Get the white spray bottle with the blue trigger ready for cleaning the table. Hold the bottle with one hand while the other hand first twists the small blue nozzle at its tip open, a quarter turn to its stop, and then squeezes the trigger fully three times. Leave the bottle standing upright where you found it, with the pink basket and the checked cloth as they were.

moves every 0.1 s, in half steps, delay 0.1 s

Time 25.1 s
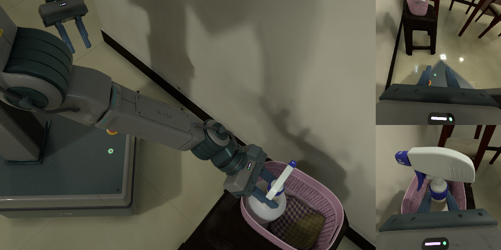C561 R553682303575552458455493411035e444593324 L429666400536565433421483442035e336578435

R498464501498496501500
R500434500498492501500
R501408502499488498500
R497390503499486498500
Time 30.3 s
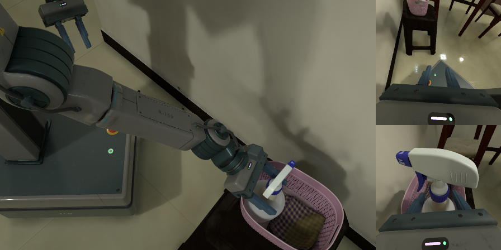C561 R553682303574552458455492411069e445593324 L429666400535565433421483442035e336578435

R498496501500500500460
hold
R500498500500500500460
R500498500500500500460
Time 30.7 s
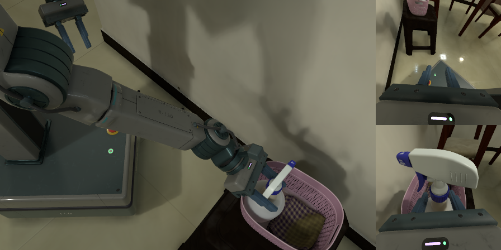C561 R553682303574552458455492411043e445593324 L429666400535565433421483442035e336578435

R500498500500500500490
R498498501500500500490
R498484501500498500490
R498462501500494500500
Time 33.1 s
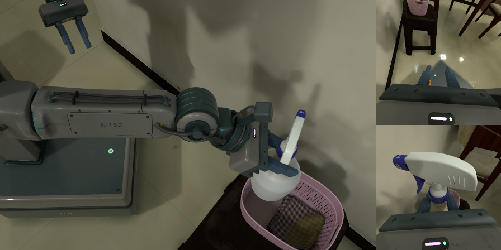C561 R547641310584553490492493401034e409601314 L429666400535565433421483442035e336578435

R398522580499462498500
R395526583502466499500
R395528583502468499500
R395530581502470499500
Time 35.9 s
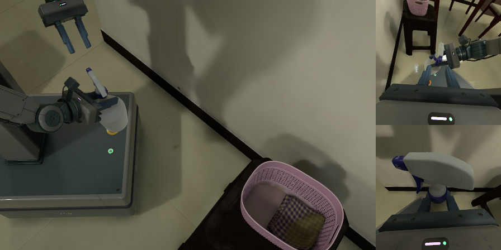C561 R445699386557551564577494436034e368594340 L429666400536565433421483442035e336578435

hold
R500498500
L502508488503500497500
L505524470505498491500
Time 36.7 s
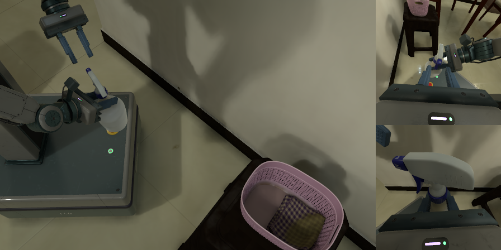C561 R444699386557551564577494437034e368594340 L431672393541565436421490440035e339579426

L514524475503500497472
hold
hold
hold
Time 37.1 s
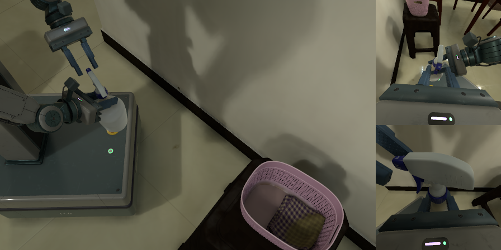C561 R444699386557551564577494437034e368594340 L433676389542565437421493439035e342581423

hold
hold
hold
hold
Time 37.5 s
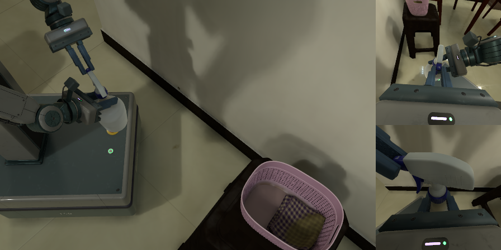C561 R444699386557551564577494437034e368594340 L433676389542566437421493439013e342581423

L500498500495500509500
L497498499485500521500
L497498499474500536500
L497498499463500547500
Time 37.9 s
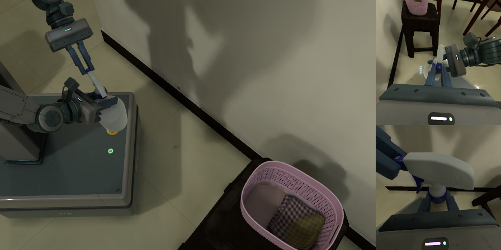C561 R444699386557551565577494437034e368594340 L433676389538565434421485440013e344583425

L497498497458500556500
L497496499457500558500
L497496497455500559500
L497496499455500559504
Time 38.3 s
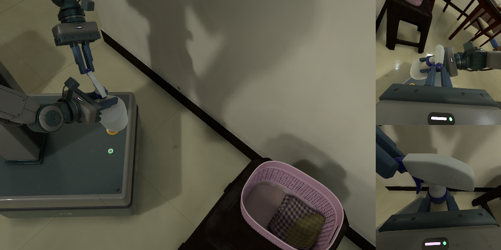C561 R444699386557551564577494437034e368594340 L433676389521558421430452447013e350588431

L497494499455500559500
L499494498455500561500
L499494498457500558500
L499494498458500558500
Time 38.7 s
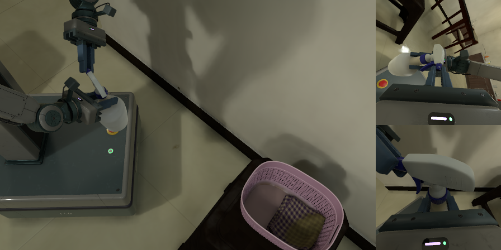C561 R444699386557551564577494437034e368594340 L432675388504538408453419465012e362594438

L500494500460500555500
L500494500461500552500
L500494500464502549500
L500494500464500545500
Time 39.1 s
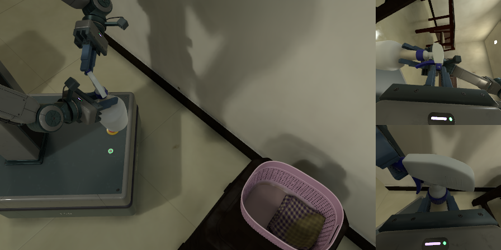C561 R444699386557551564577494436034e368594340 L432675388495514401483402487012e376598441

L500494500469500541500
L500494500472500537500
L499494498479500528500
L499494498
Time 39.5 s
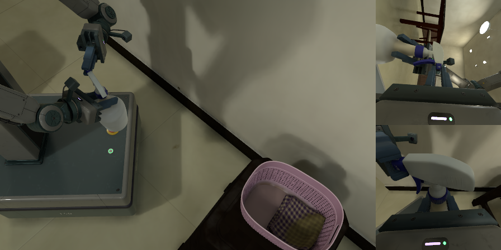C561 R444699386557551564577495437034e368594340 L432674388494493400508401507013e388601442

L499496498494502507515
hold
hold
hold
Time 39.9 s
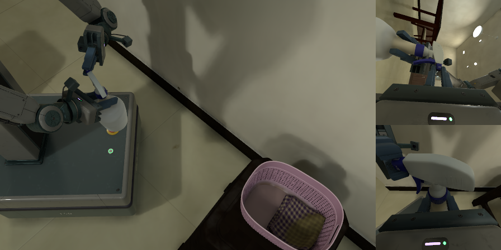C561 R444699386557551565577495437034e368594340 L432674388494487401515402512013e392601442

hold
hold
L499500507
L500502522
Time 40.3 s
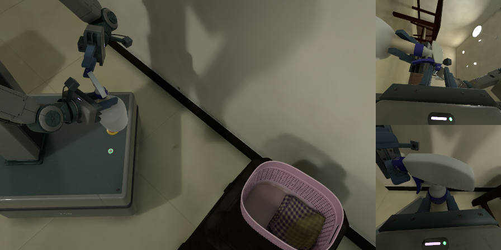C561 R444699386557551564577494437034e368594340 L432673388494487401515402512028e393601442

L502504536
L503504551
L505506545507502508516
L509506527523508521500
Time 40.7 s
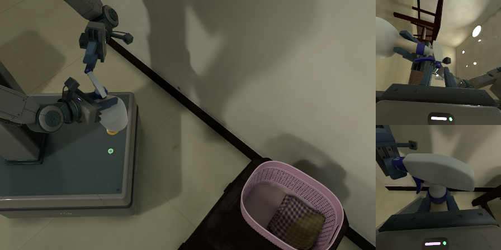C561 R444699386557551564577494437034e368594340 L432674393494487401515402512028e394601445

L512506504538514535529
L516506491544518540500
L518506486548518543527
L519508484548518543500
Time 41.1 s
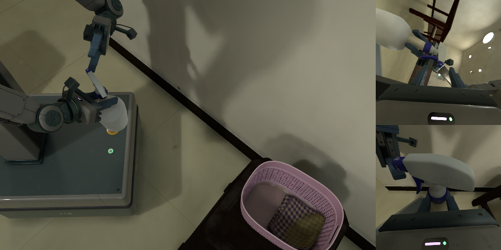C561 R444699386557551564577494437034e368594340 L435676396486505401534406490066e387601446

L519508484548518545514
L519510484548518543500
L521510483548520543506
L521510483548520543500
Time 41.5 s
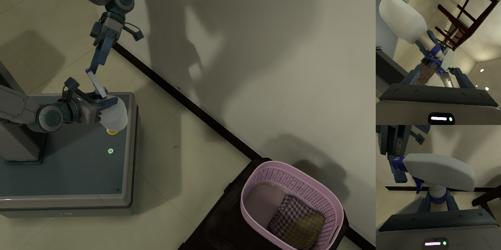C561 R444699386557551564577494437034e368594340 L438677393474525407552422465085e387601443

L523510482548520545500
L521512483548520545500
L520512481548518543500
L520514479548520543500
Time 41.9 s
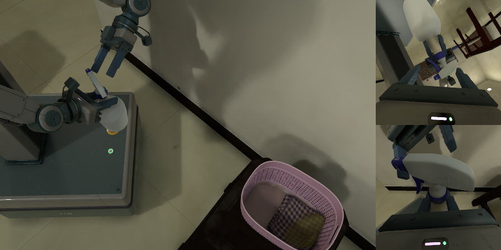C561 R444699386557551564577494437034e368594340 L442680390452540422564455438091e399601434

L520514479548520543500
L520514479545520542500
L517512484537516533500
L510506492523510519500
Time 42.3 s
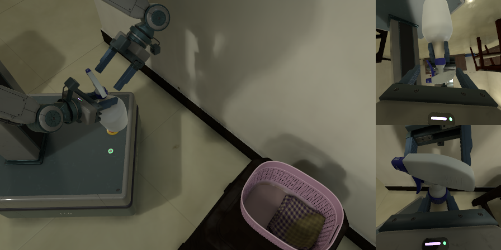C561 R444699386557551564577494437034e368594340 L445682387435544438564486424091e411600428

hold
hold
hold
hold
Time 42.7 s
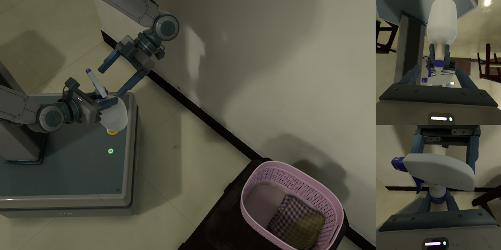C561 R444699386557551564577494437034e368594340 L446683386429544445561499421091e418599426

L483506485500504500500
L467512472501506502500
L456518466501506502500
L458518470
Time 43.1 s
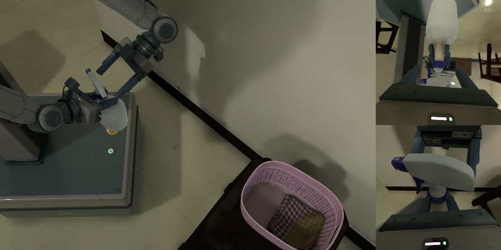C561 R444699386557551564577494437034e368594340 L444684384428544446560500420091e418599424

L472514479
L486506491
hold
L498498501500500500460
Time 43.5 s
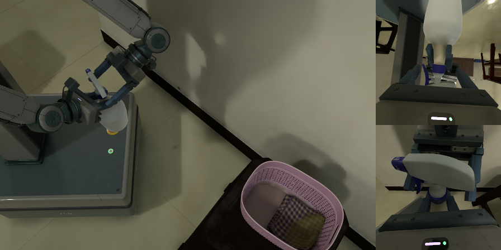C561 R444699386557551564577494437034e368594340 L439687380427544448558500419091e417598422

L498498501500500500460
L498498501500500500460
hold
L498498501499500498460
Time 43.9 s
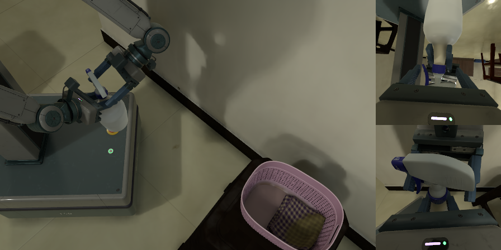C561 R444699386557551564577494437034e368594340 L439687380427544448558500419082e417598422

L501498497499500498464
hold
hold
L500498500500500500540
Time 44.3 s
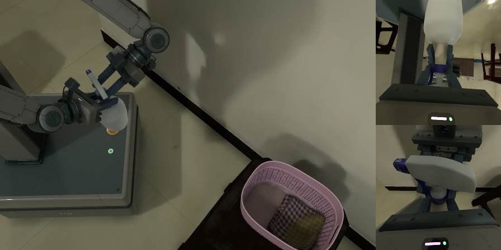C561 R445699386557551564577494436033e368594340 L438687380427544448558500419038e417598422

L500498500500500500540
L500498500500500500540
L501498497499500498538
hold
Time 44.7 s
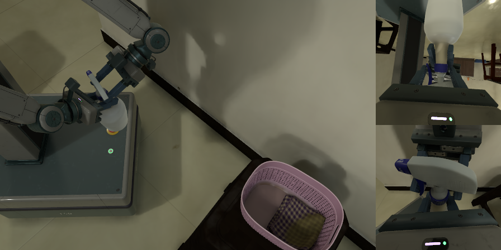C561 R445700385557551564577494436033e368594340 L438687380426544448558501418070e417598422

hold
hold
hold
L498498501500500500460
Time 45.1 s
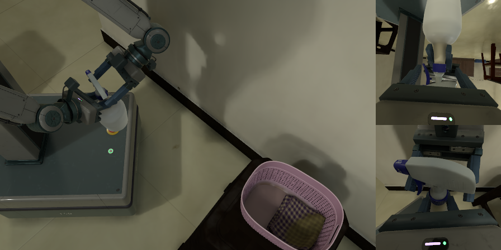C561 R444699386557551564577494437033e368594340 L439687380427544448558500418087e417598422

L498498501500500500460
L498498501500500500460
hold
L500498500500500500460
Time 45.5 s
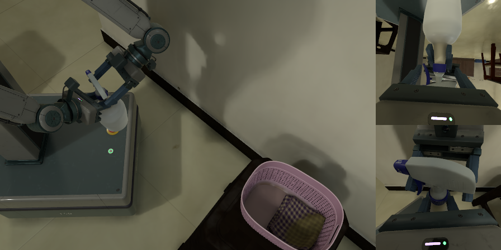C561 R445699386557551564577494436033e368594339 L438687380427544448558500418063e417598422

L501498497500498500473
hold
hold
hold
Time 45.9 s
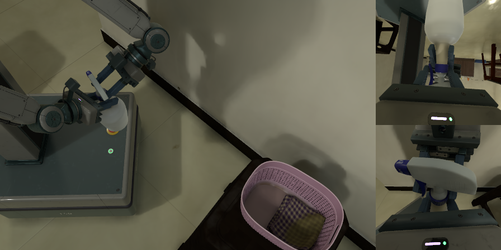C561 R445699385557551565577494437033e368594340 L438687380427544448558501419046e417598422

hold
L499496498499500498540
L499496498499500498540
L499498498498500501540
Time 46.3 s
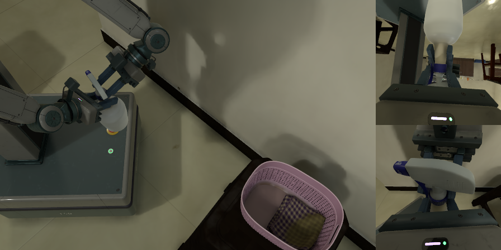C561 R444699386557551564577494436033e368594340 L438687380427544448558500419038e416598422

L500498500498500501540
L502498499500500500525
hold
hold
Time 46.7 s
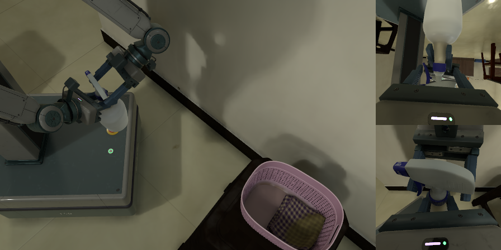C561 R444699386557551564577494437033e368594340 L439687380427544448558500419083e417598422

hold
L500498500499500498460
L500498500499500498460
L498498501500500500460
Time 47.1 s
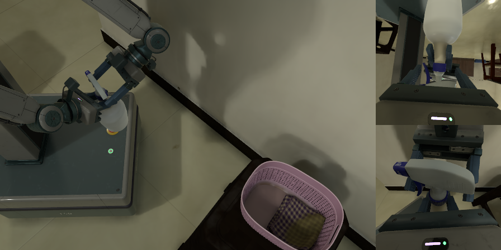C561 R444699386557551564577494437033e368594340 L439687380427544448558500419087e417598422

hold
L497498499500500500460
L500498496499500498473
hold
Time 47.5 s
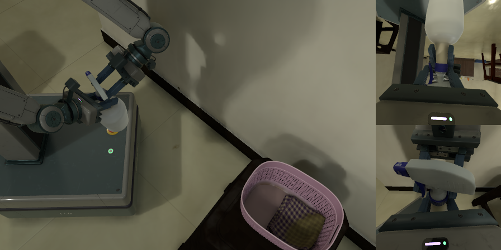C561 R445699385557551565577495437033e368594339 L438687380427544448558501418048e417598422

hold
hold
L500498500498498501500
L500498500498498501540
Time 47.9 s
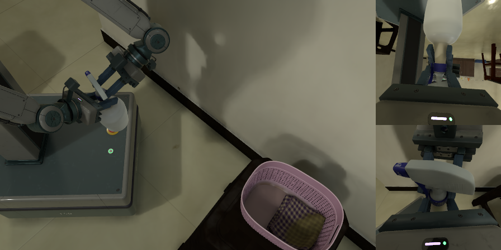C561 R444699386557551565577495436033e368594340 L438687380427544448558500418038e417598422

L500498500500498500540
L500496500500500500540
L499496498500500500540
L501498497500500500527
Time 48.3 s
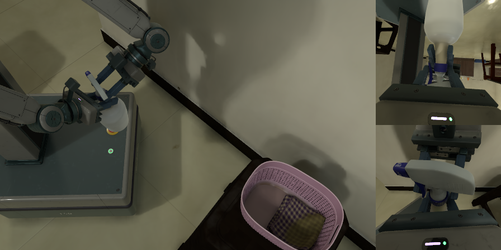C561 R445699385557551564577494437033e368594339 L438687380427544448558500419060e417598422

hold
hold
hold
hold
